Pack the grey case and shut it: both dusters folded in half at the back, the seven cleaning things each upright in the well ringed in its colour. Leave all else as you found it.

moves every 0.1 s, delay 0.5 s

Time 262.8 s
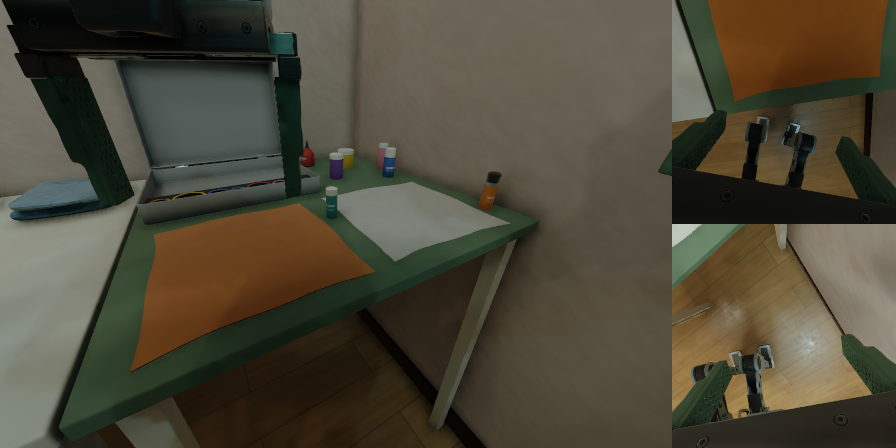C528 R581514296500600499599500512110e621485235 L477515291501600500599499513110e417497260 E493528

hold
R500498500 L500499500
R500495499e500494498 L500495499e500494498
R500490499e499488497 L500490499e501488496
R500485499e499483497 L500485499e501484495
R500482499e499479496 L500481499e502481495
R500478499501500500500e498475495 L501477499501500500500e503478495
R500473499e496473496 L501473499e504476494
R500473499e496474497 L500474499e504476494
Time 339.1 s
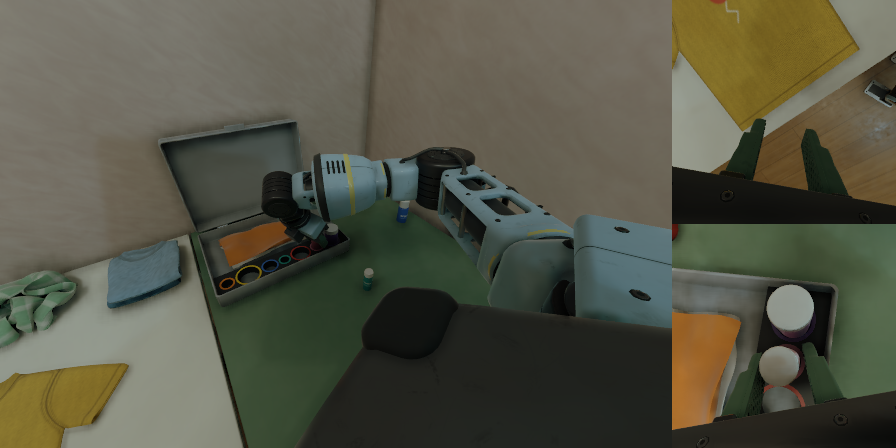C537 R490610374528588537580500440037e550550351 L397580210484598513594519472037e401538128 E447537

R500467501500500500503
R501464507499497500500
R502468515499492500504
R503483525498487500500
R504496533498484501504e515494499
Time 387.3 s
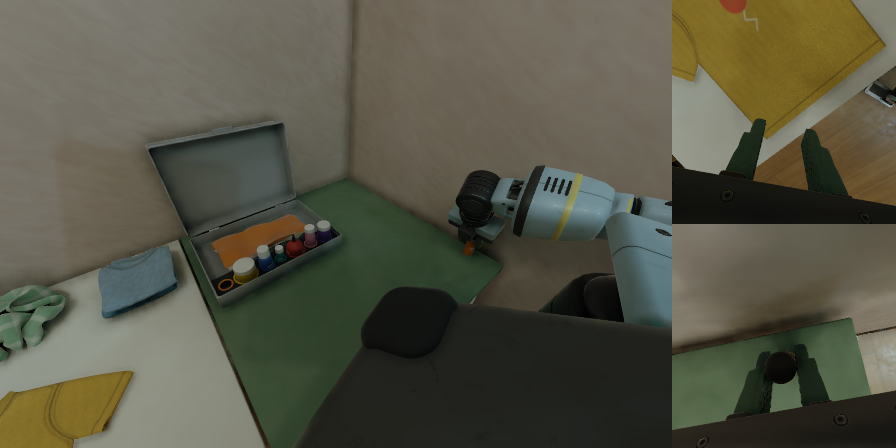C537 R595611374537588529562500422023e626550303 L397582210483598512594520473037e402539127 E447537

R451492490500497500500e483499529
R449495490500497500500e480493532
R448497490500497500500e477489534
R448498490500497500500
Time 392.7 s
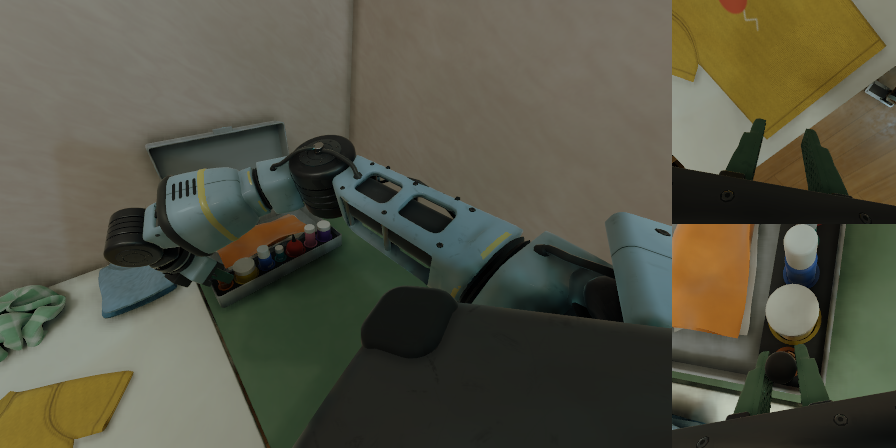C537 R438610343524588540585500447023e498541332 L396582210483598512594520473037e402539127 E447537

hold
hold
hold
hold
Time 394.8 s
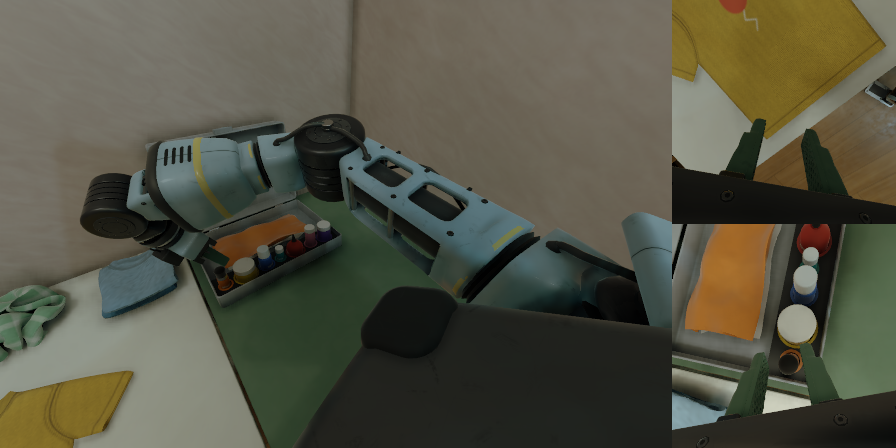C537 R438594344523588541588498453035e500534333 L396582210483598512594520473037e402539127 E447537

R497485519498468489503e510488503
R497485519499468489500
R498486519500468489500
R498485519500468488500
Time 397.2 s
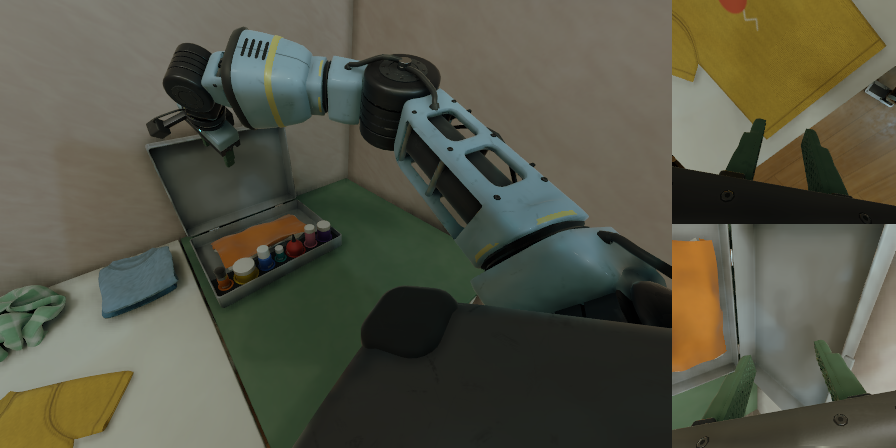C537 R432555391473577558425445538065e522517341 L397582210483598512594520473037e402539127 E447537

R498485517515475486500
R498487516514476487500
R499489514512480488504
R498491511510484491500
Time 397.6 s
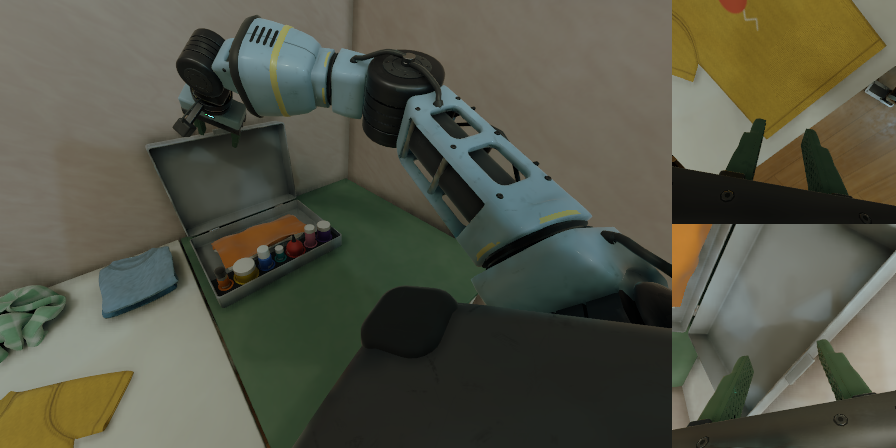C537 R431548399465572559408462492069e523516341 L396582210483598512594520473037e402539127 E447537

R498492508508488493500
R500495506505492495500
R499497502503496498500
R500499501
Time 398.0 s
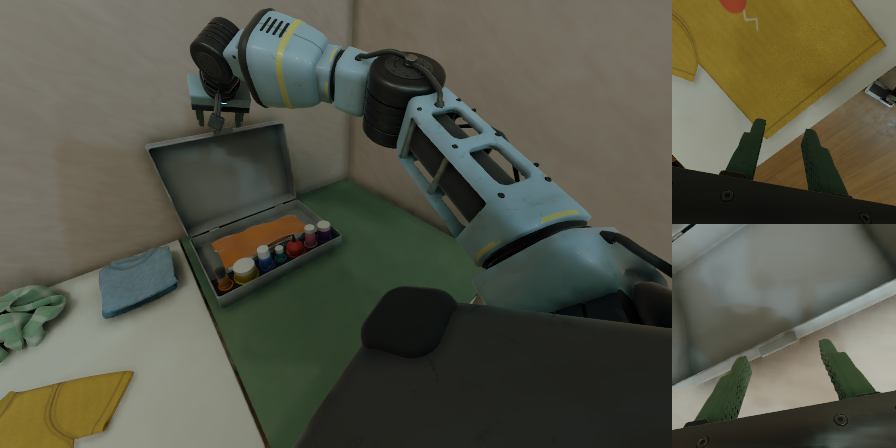C537 R431542407457568560413486453073e523516342 L396582210483598512594520473037e402539127 E447537

hold
R500500500500500500500
hold
R499502501e499497498
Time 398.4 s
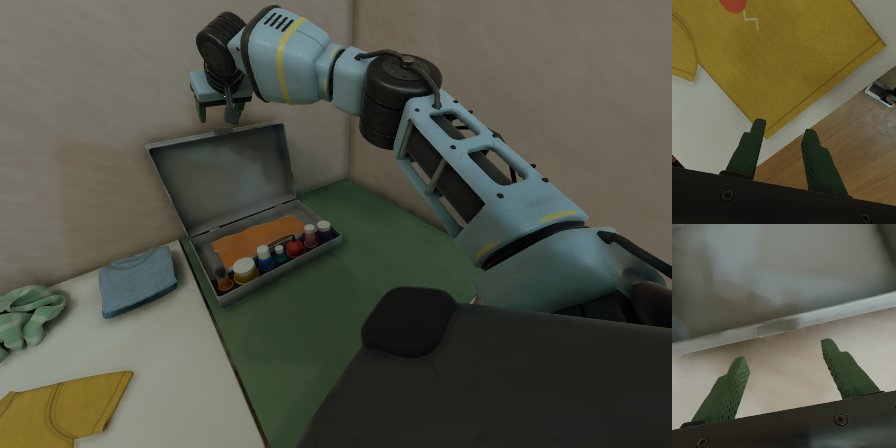C537 R430539410454566559421500439073e522517341 L396582210483598512594520473037e402539127 E447537

R498507503
R496511504
R495516505
R495516506
R496515505
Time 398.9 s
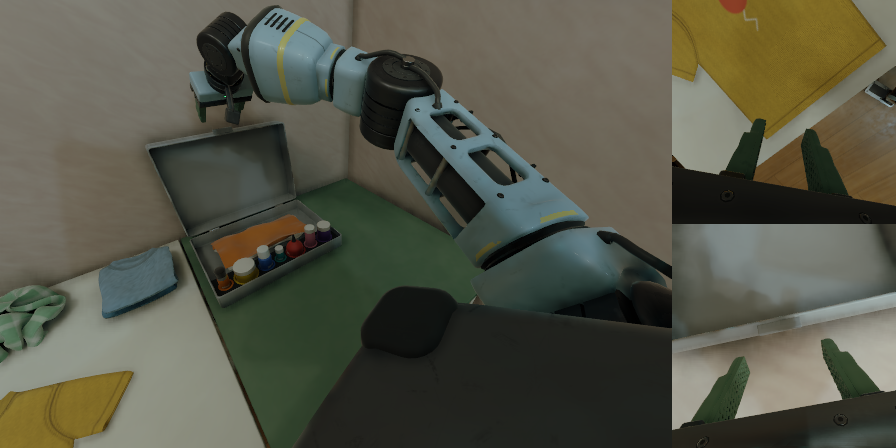C537 R430539410453566559421500438073e522517341 L396582210483598512594520473037e402539127 E447537

R497510504
R499505502
hold
hold
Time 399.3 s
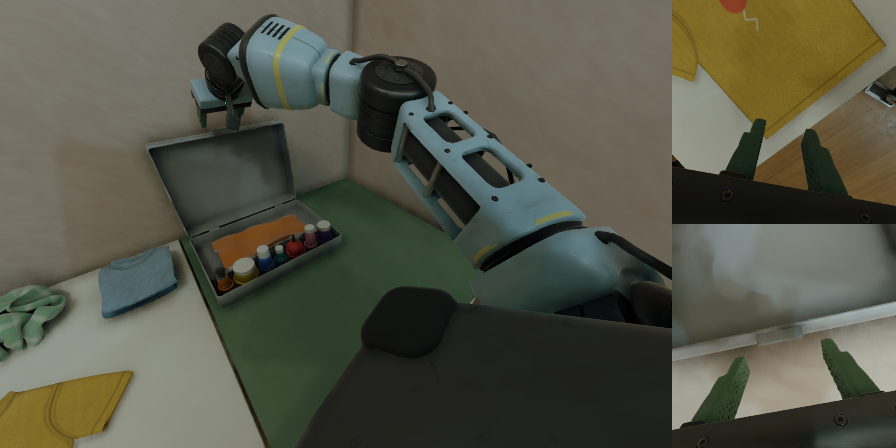C537 R429543412453566559421500438073e520518341 L397582210483598512594520473037e402539127 E447537

R500500500500500500460
R500500500500500500460
R500500500500500500460
R500500500500500500460
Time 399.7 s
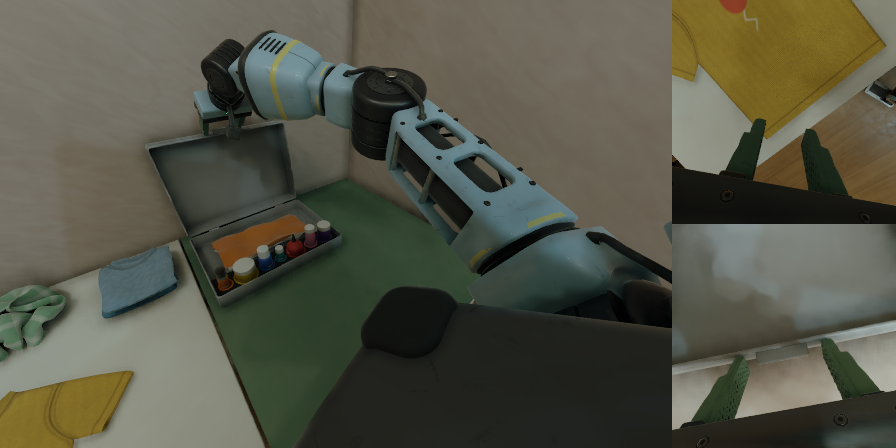C537 R427548413454566559421500438073e518521341 L397582210483598512594520473037e402539127 E447537

R499500499500499500490
R499500499500499500490
R499500499500499500490
hold
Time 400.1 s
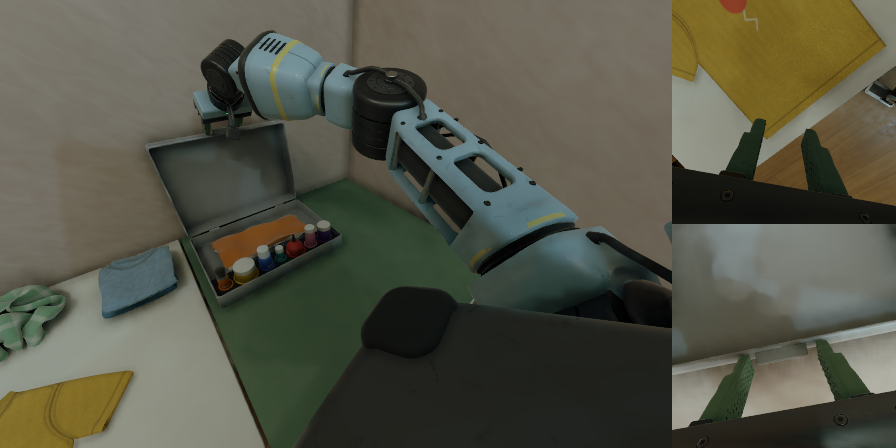C537 R427548413453566559421500438056e519521341 L397582210483598512594520473037e402539127 E447537

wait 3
R503499494
R508499488502499501500
R515499479503499502500
R520499472503499503500
R524502468503498503500e545494508
R526505465504498503500
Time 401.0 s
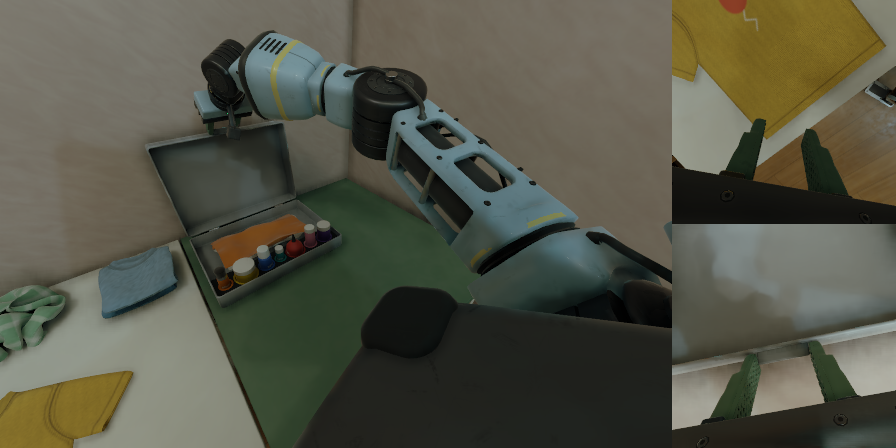C537 R428548413454565560421500439050e519521341 L397582210483598512594520473037e402539127 E447537

R528509464504498503500e542511508
R528512464504499503500
R527516466505499503500
R525519467505498503500
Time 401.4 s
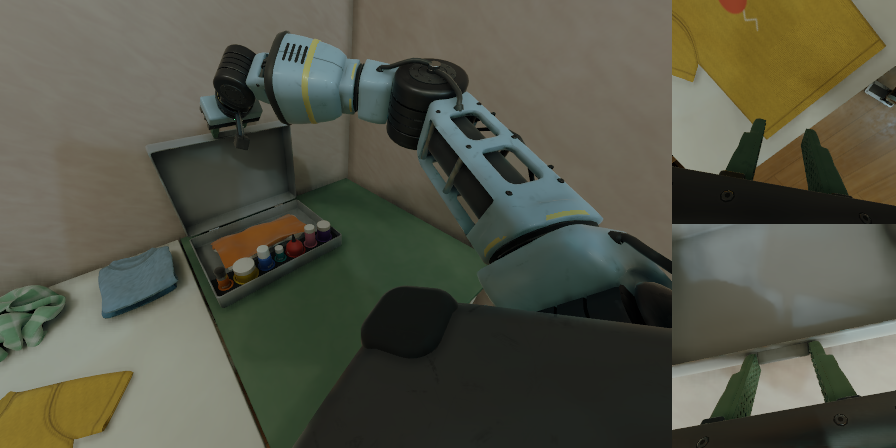C537 R435547404451560563421500439050e532518345 L396582210483598512594520473037e402539127 E447537

R524523468504499503500
R523526470504500503500
R522529472504499503500
R520532474504499503500
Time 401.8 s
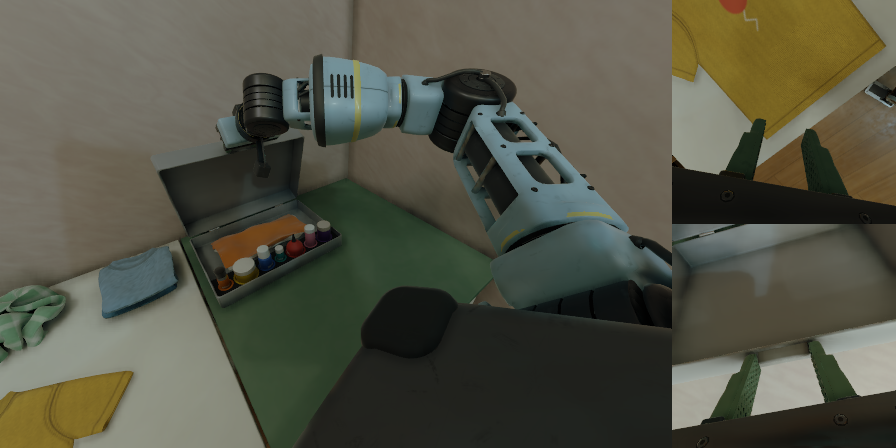C537 R447551388447552567421500439050e551521348 L396582210483598512594520473037e402539127 E447537

R519536476505499503500
R517538479505499503500
R514540482504499503500e501516501
R512541484504500503500e497515502
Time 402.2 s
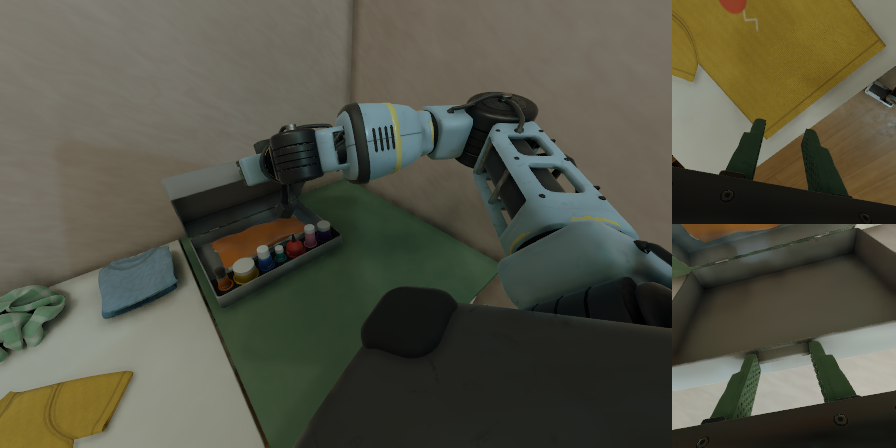C537 R458561374444543571421500438050e563529349 L396582210483598512594520473037e402539127 E447537

R509540488504499503500
R507537491504499503500e495523501
R504532494503499502500e495520501
R502528496502499502500
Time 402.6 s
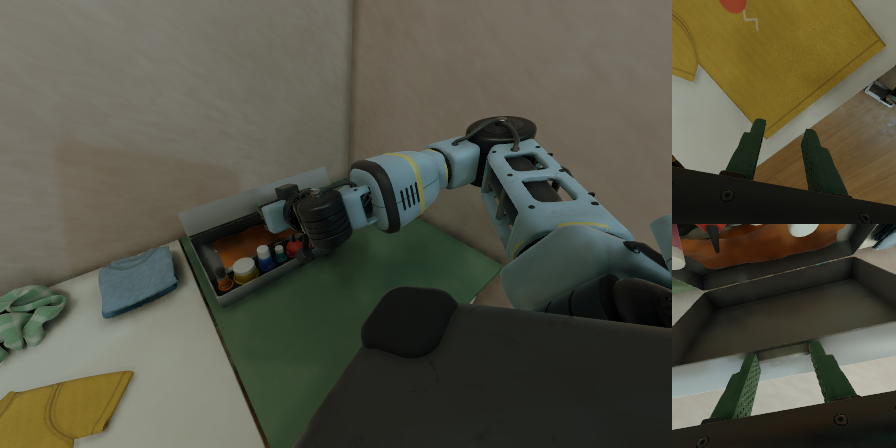C537 R466575363441534574422500438050e568537349 L396582210483598512594520473037e402539127 E447537

R501523498502499502500
R500520500502499501500
R499517501501499501500
R498514501501500501500
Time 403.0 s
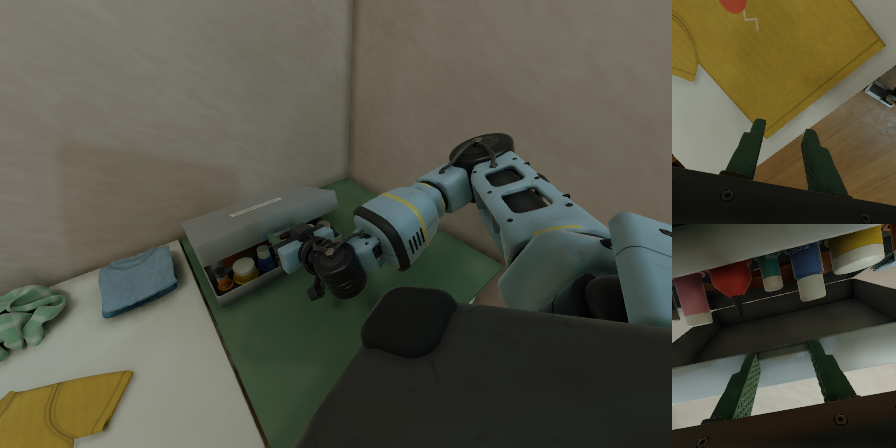C537 R471591357440526576421500438050e566545350 L396582210483598513594520473037e401540127 E447537

R498512501501500501500e495510499
R497511502501500500500e499511499
R497509502501500500500
R497507502
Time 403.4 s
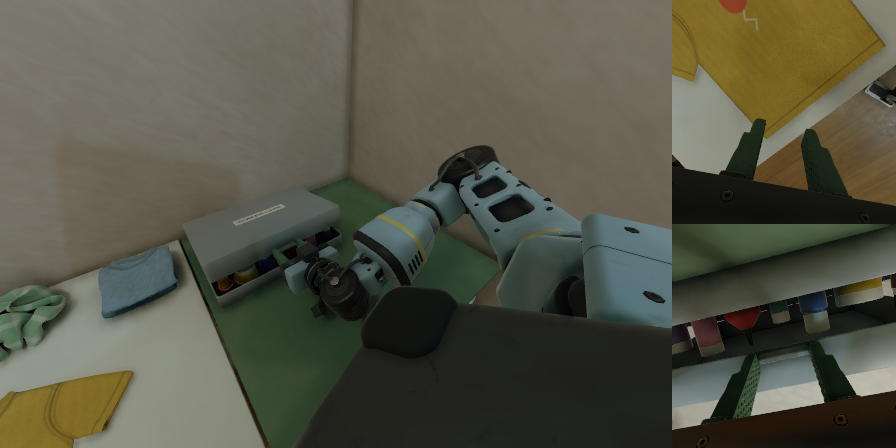C537 R473600355439522576422500438050e563551350 L396582210483598512594520473037e401539127 E447537

R497506502501500500500
R497505502
R497505503
R497504503
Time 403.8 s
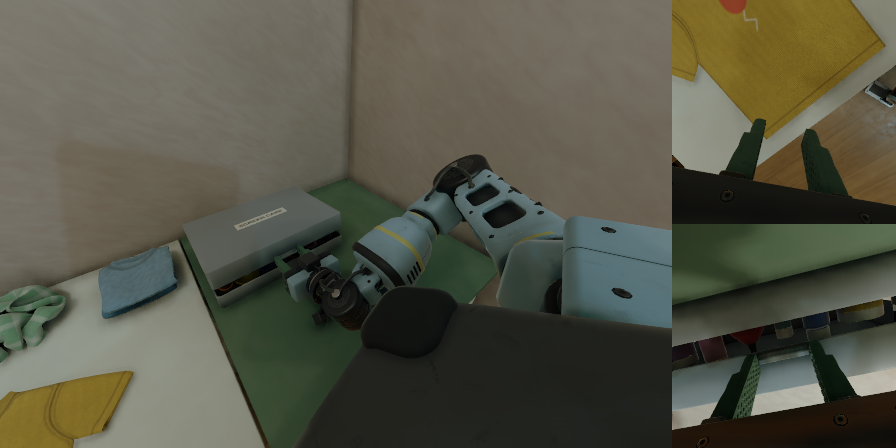C537 R473604355439520577422500438050e562555350 L396582210483598512594520473037e401539127 E447537

R496504503501500500500
R496504503
R496503503
R496503503
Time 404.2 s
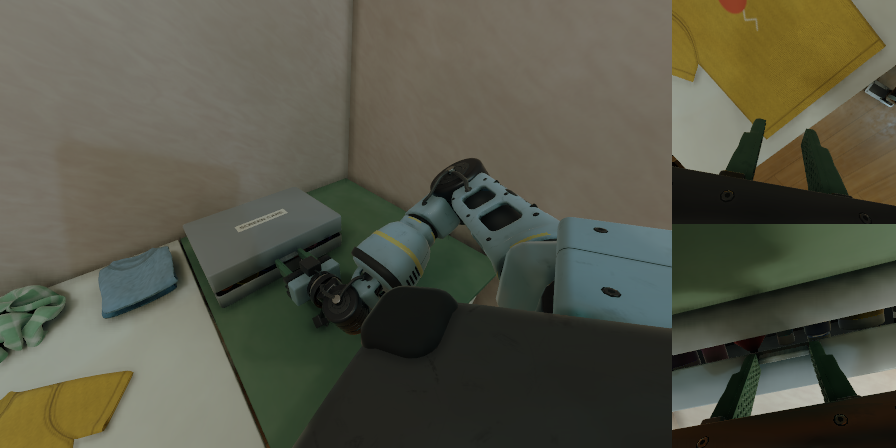C537 R473606355439519577422500438050e561557350 L396582210483598512594520473037e401539127 E447537

R496504503501500500500
R496504503
R496503503
R496503503
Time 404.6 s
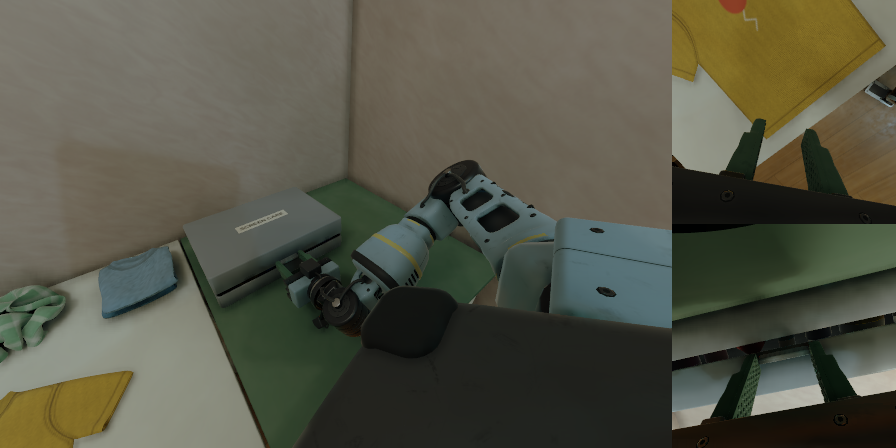C537 R473608355439518577422500438050e561558350 L396582210483598512594520473037e401539127 E447537

hold
R496502503501500500500
hold
hold
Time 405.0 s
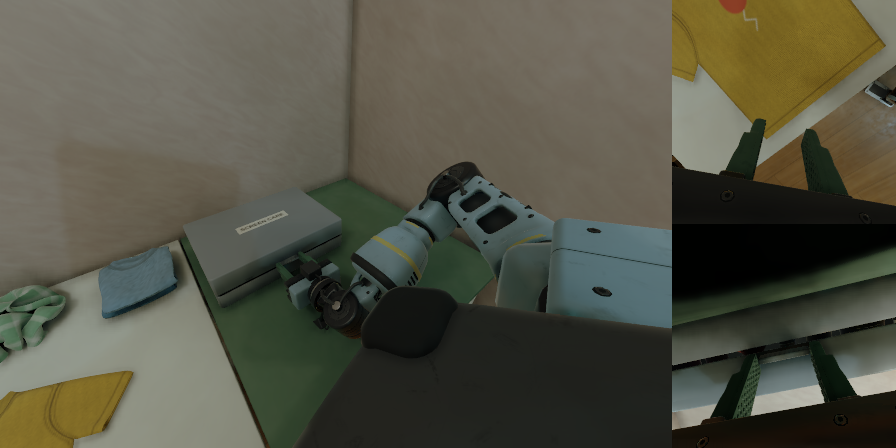C537 R473609355439517577422500438050e560558350 L396582210483598512594520473037e401539127 E447537

R499500500500500500500
hold
hold
hold
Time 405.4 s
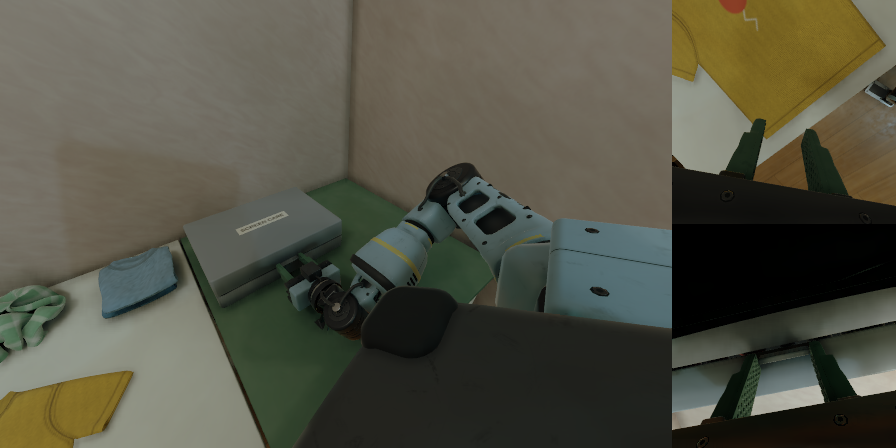C537 R473610355439517577422500438050e560559350 L396582210483598512594520473037e401539127 E447537

hold
R500500500
hold
hold
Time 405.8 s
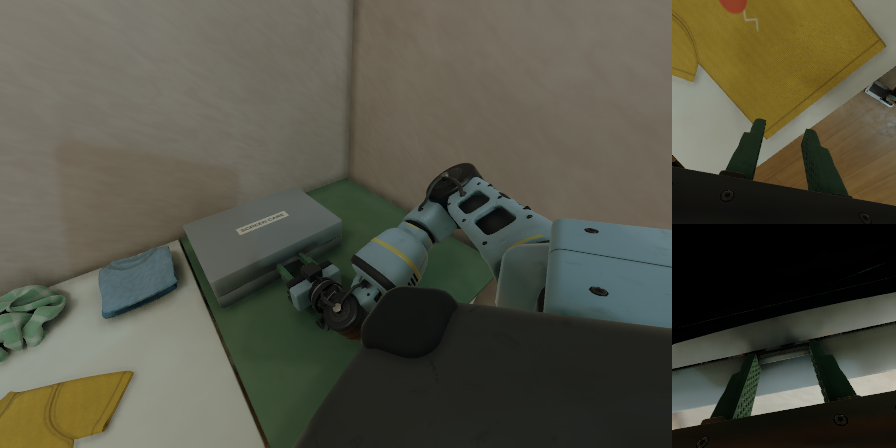C537 R474610354439517577422500438050e560559349 L396582210483598512594520473037e402539127 E447537

hold
R500500500500500500519
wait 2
R500501501
R501500500
R502497497501500500500
R504489494
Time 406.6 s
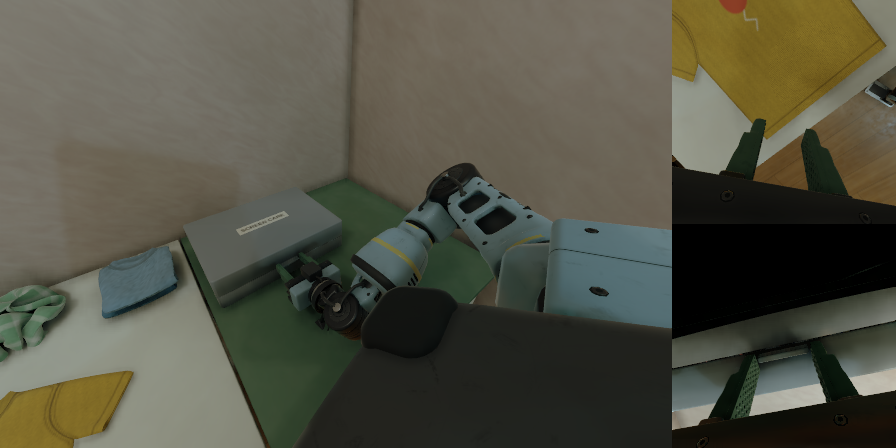C537 R474609354439517577422500438059e560559349 L397582210483598512594520473037e402539127 E447537

R506475493
R506463494498500498503
R503460498493500494500
R501463501489500491500
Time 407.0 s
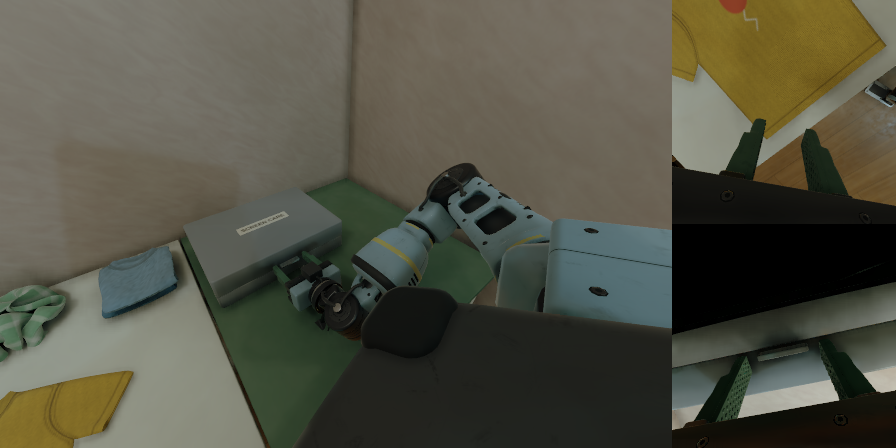C537 R474609354439517577422500438069e560559349 L397582210483598512594520473037e402539127 E447537

R499469501487500489500
R499475501486500488505e510476499
R499477501485500488500
R500477501485500488503
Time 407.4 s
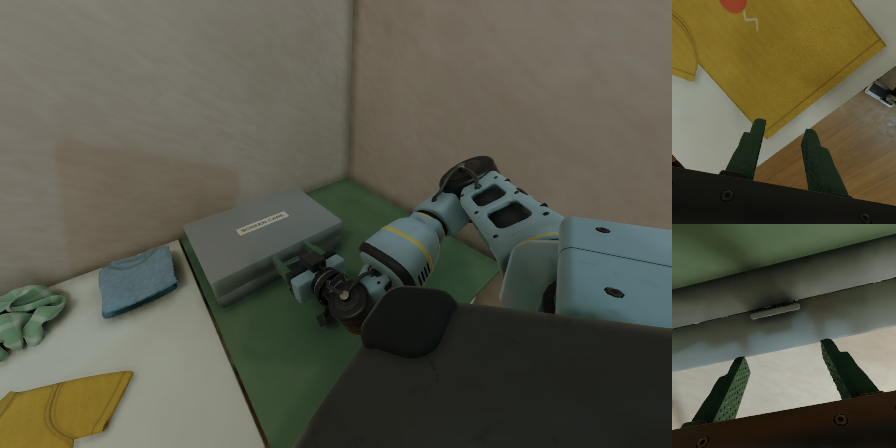C537 R476597351439520577422500438072e565555349 L396582210483598512594520473037e402539127 E447537

R500478501485500488500
R500479501486500489500
R500479500486500489500
R500482499488501491503
